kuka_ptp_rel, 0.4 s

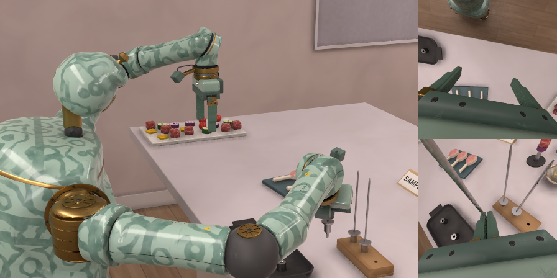R joints 103 42 -83 91 -100 62 -25, 640 -110 119, 40 58 -70, 83 -56 1, 3. L joints 140 55 -103 96 164 -135 92, 478 319 223, 0 0 -100, 0 100 0, 110. Torso joints 243. Base. Camera 36 -1315 734, 25 92 -32, 96 -27 -1

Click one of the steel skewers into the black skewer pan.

R: PTP_REL {A1 2.98, A2 -2.27, A3 -3.83, A4 18.81, A5 -19.58, A6 -0.01, A7 33.54}
R: GRIP(0.0)
L: PTP_REL {A1 -0.14, A2 0.05, A3 0.03, A4 0.06, A5 -0.14, A6 0.10, A7 -0.07}
